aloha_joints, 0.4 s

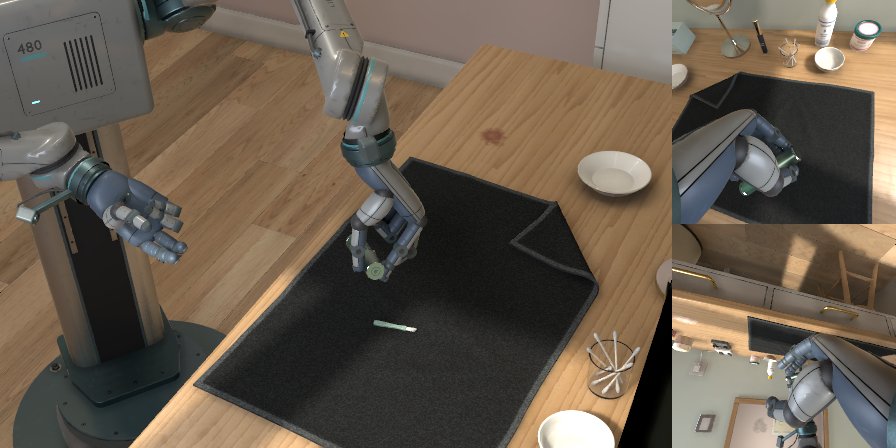R joints 103 44 67 136 -15 69 109, 519 18 145, 93 21 32, 17 52 -84, 42, tips 15 19 122, 24 76 123, 6 76 123, -8 31 78, -18 32 70. L joints 137 17 14 70 -13 -65 110, 677 238 130, 15 -54 -83, -27 -83 50, 16, tips 15 -31 122, 24 -61 123, 7 -63 122, -8 -29 65, -17 -31 56. Torso joints 634. Camera 1524 -170 961, -71 30 -63, 43 90 -5
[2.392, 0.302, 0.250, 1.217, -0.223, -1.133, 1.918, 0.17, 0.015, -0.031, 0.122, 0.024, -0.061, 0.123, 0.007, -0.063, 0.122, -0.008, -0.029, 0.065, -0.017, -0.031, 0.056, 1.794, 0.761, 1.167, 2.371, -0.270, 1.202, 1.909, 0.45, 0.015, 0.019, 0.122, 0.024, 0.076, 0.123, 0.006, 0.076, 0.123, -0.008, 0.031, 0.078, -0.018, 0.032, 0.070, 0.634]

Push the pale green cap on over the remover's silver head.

[2.371, 0.280, 0.188, 1.213, -0.388, -1.132, 1.823, 0.01, 0.017, -0.050, 0.115, 0.023, -0.055, 0.122, 0.006, -0.054, 0.118, -0.008, -0.029, 0.063, -0.016, -0.031, 0.058, 1.790, 0.757, 1.165, 2.368, -0.277, 1.205, 1.911, 0.45, 0.015, 0.018, 0.122, 0.024, 0.076, 0.123, 0.006, 0.076, 0.123, -0.008, 0.031, 0.078, -0.018, 0.032, 0.070, 0.635]
